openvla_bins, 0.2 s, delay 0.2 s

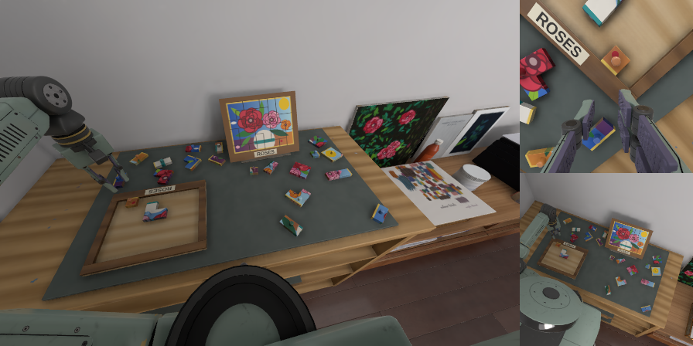R -423 22 509, 0 68 73, -54 62 -57, 28. Base. Camera 466, 0 -68 -73

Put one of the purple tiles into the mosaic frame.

116 121 139 128 128 127 60 128 128 128
